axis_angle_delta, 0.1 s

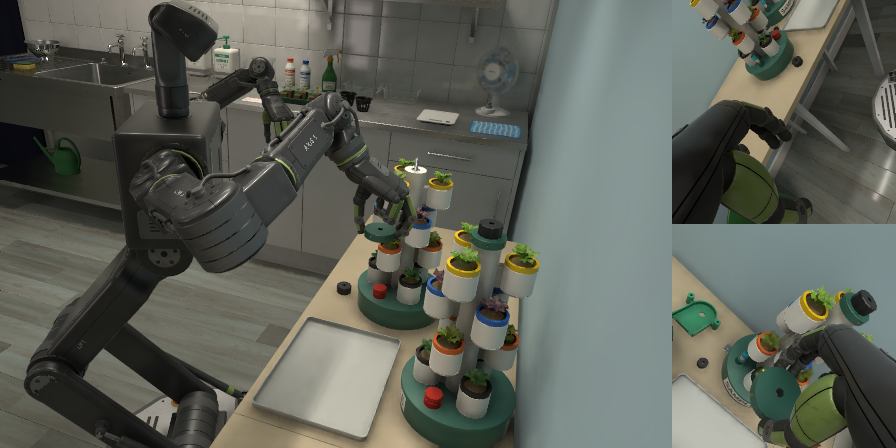R 412 -267 334, 1 0 -100, 97 -24 1, 48, tips 15 12 125, 24 75 126, 6 75 125, -11 43 56, -22 42 51. L 222 447 264, 0 0 -100, -49 87 0, 62, tips 15 -8 124, 24 -85 126, 6 -85 125, -10 -40 66, -22 -39 59. Base. Camera 228 -1061 734, 12 89 -44, 99 -10 6

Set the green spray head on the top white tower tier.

right position: 1.7 5.0 1.7; rotation: 0.04 0.01 1.00 7.0; gripper: 3.3; thumb: 0.1 1.6 -0.2; index: -0.1 -0.8 -0.1; middle: 0.0 -0.8 -0.2; ring: 0.0 0.0 0.0; little: 0.0 0.0 0.0
left position: 0.0 0.0 0.0; rotation: -0.98 -0.20 0.02 0.1; gripper: 6.2; thumb: 0.0 0.0 0.0; index: 0.0 0.0 0.0; middle: 0.0 0.0 0.0; ring: 0.0 0.0 0.0; little: 0.0 0.0 0.0
base: 0.0 0.0 0.0
